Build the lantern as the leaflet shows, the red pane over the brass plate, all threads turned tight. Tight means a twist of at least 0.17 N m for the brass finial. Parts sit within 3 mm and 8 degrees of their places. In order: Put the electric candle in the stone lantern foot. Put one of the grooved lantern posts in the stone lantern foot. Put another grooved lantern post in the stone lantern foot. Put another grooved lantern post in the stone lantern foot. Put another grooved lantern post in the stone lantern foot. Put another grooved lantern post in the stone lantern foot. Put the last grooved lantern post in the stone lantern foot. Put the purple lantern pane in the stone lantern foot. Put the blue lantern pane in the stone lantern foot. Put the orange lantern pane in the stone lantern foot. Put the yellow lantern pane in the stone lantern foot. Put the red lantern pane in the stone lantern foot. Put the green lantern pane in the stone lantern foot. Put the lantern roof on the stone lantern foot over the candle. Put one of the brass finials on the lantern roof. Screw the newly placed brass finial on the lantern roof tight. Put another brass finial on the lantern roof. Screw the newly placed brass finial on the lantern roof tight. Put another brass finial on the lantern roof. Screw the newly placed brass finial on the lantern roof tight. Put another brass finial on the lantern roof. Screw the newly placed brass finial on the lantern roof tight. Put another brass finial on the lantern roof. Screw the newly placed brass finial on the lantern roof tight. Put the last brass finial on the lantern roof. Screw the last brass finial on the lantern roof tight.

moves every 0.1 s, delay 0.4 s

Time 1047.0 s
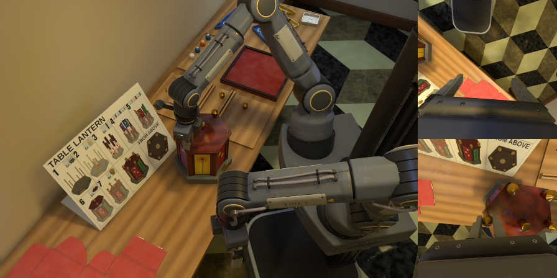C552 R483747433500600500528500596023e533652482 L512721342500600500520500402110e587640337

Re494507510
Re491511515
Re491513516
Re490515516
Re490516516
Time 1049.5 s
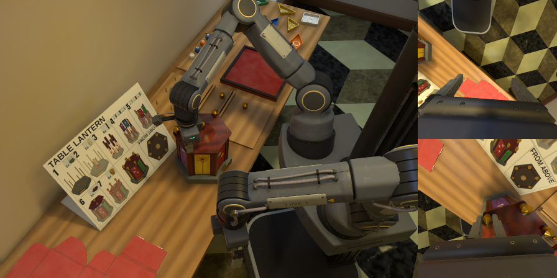C552 R483751433500600499470501595023e523669497 L512721342500600500520500402110e587640337

R501502501500562500500e504491489
R501502501500563500500
R501502501500563500500
R501502501500562500500
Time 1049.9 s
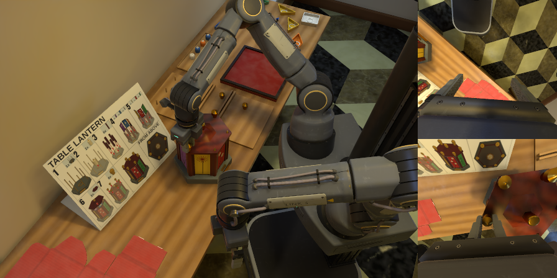C552 R483751433499600500564501577023e526663493 L512722342500600500520500402110e587640337

R501502501500562500500
R501502501500561500500
R501502501500562500500e502494490
R501502501500562500500
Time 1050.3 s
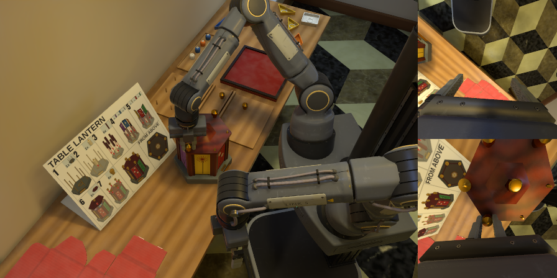C552 R483751434499600501600501510023e528658488 L512722342500600500520500402110e587640337

R501502501500560500500
R501502500500561500500
R501502500500562500500
R501502500500562500500
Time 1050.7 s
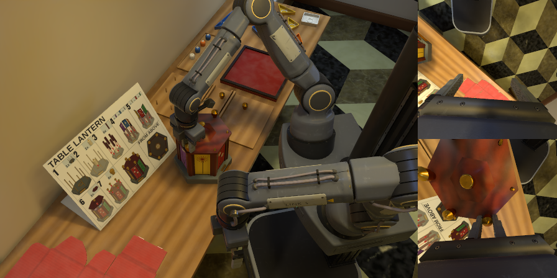C552 R483751434500600501570501428023e530655483 L512721341500600500520500402110e587640337

R501502501500562500500
R501502501500562500500e504496490
R501502501500562500500
R501502501500562500500
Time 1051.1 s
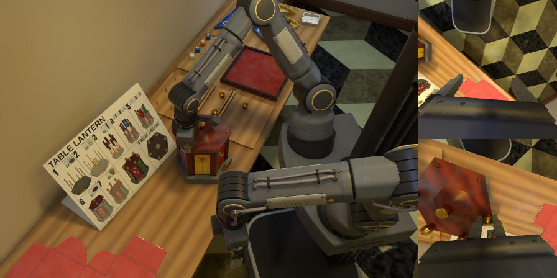C552 R483751433501600501479501402023e532651478 L512722342500600500520500402110e587640337

R501502501500557500500
R501502501500536500500
R501502501500515500500
hold
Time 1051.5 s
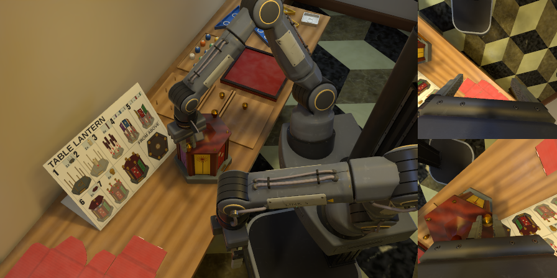C552 R483751433501600500410501457023e535649473 L512722341500600500520500402110e587640337

hold
R501502501500495500510
R501502501500486500507
R501502501500468500500
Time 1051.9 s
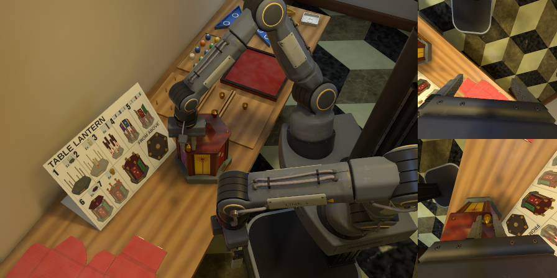C552 R483751433501600499400501497023e536648470 L512721341500600500520500402110e587640337

R501502501500451500500
R501499501500443500500e493507513
R501498500500441500500
R500499500500440500500
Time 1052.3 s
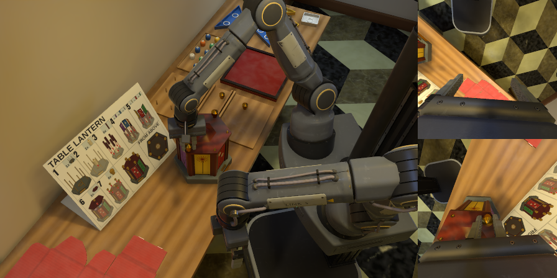C552 R483751433501600500402501481029e536648470 L512722341500600500520500402110e587640337

R500499500500439500500
R501499500500439500500
R501499500500440500500e493508513
R501500500500441500500
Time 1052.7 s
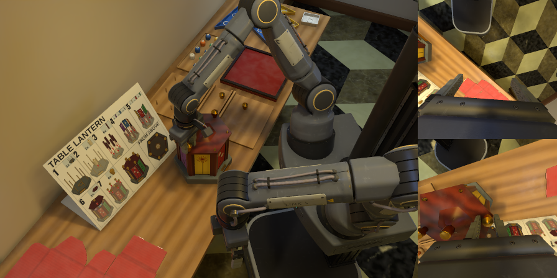C552 R483751433501600501448501414030e534650475 L512721342500600500520500402110e587640337

R501500501500440500500
R501499500500441500500
R501499500500440499500
R501499500500439499500
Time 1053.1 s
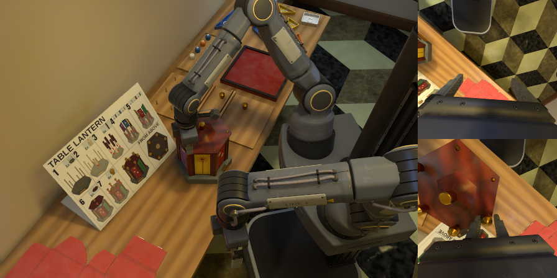C552 R483751433500600501535501406030e531653480 L512721341500600500520500402110e587640337

R501499501500440500500e493511513
R501499500500441500500
R502500501500440500500
R501500500499441500500
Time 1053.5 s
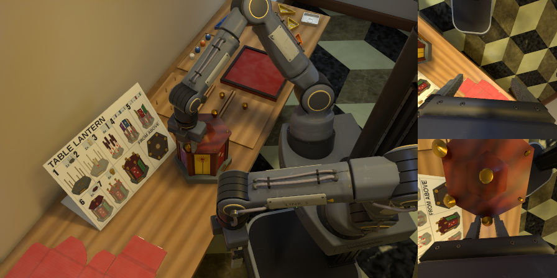C552 R483751433500600502595500468030e529656485 L512721342500600500520500402110e587640337

R501499500500441499500
R501499500500440499500e492515512
R501499500500441500500
R501500501499448500500
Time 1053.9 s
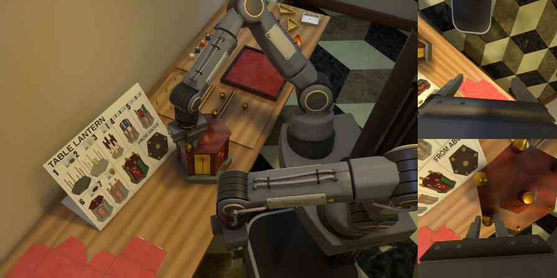C552 R483751433499600501584500554030e527660490 L512721342500600500520500402110e587640337

R501500500500456500470
R501500500500470500500
R501499500500485500500
R501499501500516500500
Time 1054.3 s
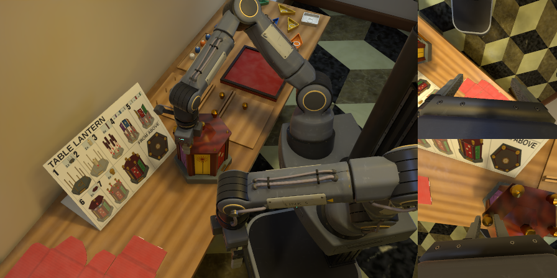C552 R483751433500600500513500599030e524666495 L512722342500600500520500402110e587640337

R501499500500544500500e503492494
R501499500500558500500
R501499500500561500500
R501499500500560500500
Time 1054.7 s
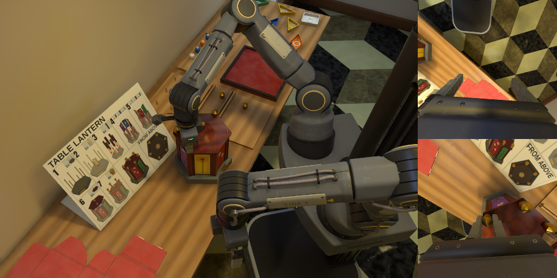C552 R483751433500600500479500598023e523668497 L512721342500600500520500402110e587640337

R501499500500561500500e505490490
R501499500500560500500
R501499500500559500500
R501499500500561500500
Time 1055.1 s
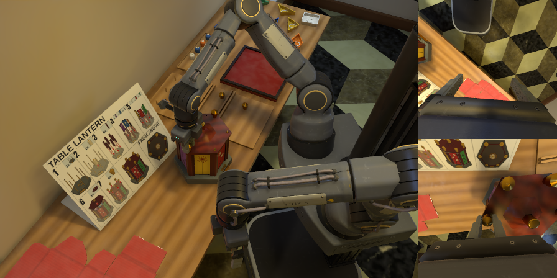C552 R483751433500600500549500587022e525664493 L512721342500600500520500402110e587640337

R501499500500560500500
R501499500500560500500e504493489
R501499500500561500500
R501499500500560500500
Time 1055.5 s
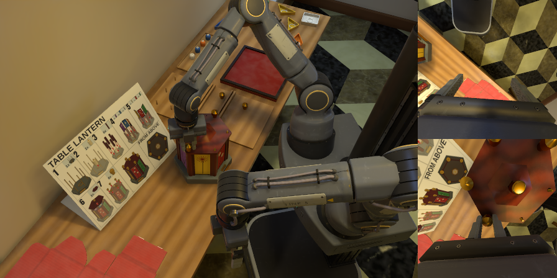C552 R483751433500600500599500517022e528659489 L512721342500600500520500402110e587640337

R501499500500559500500
R501499500500559500500
R501499500500560500500
R501499500500561500500e503495489
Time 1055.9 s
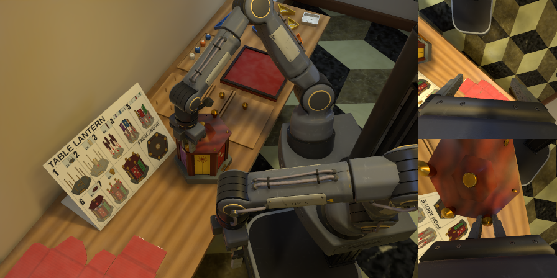C552 R483751433500600500574500433022e530655484 L512722342500600500520500402110e587640337

R501499500500561500500
R501499500500559500500
R501499500500559500500
R501499500500561500500
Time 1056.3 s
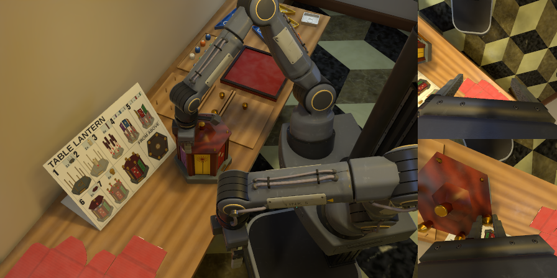C552 R483751433500600500496500400022e533651478 L512721342500600500520500402110e587640337

R501499500500556500500
R501499500500535500500
hold
R501499500500502500500
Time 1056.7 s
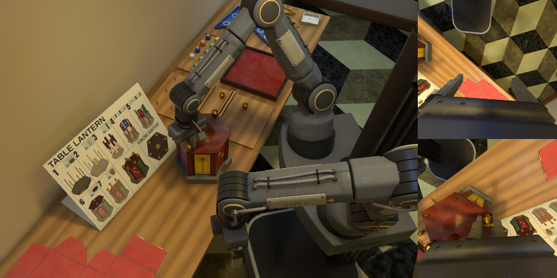C552 R483751433500600500413500450022e535649473 L512721342500600500520500402110e587640337

hold
R501499500500499500510
R501499500500494500507
R501499500500486500500
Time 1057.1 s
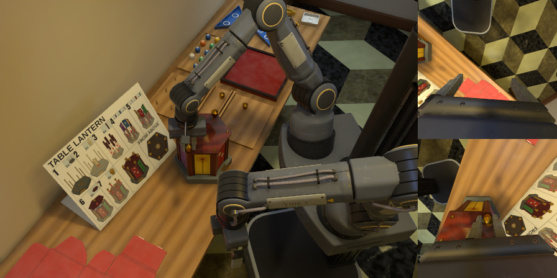C552 R483751433500600500400500490022e536648469 L512721342500600500520500402110e587640337

R501499500500467500500e495505511
R501499500500450500500
R501499501500442500500
R501499501500440500500
R501500501500441500500
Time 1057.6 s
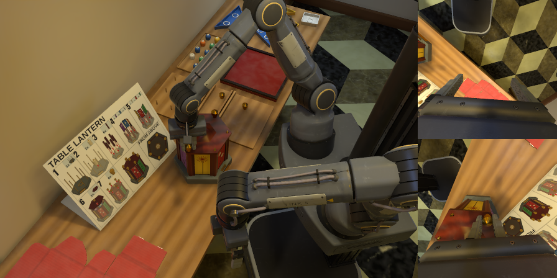C552 R483751433500600500402500481022e536648470 L512721342500600500520500402110e587640337

R501500500500440500500
R501500500500441500500
R501500500500440500500
R501499501500439500500e492510513
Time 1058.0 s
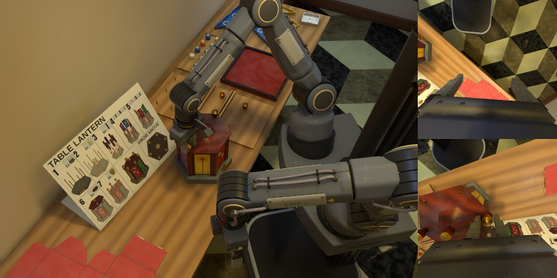C552 R483751433500600500446500416029e534650476 L512721341500600500520500402110e587640337

R501499501500440500500
R501499500500440500500
R501500500501441500500
R501500500500440500500
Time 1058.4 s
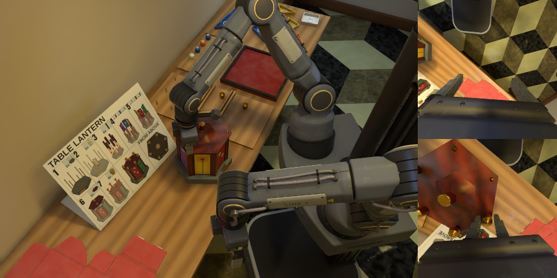C552 R483751433500600500532500405029e532653481 L512721341500600500520500402110e587640337

R501499500500441500500e492512513
R501499500500441501500
R501500501500441500500
R501500501500440500500
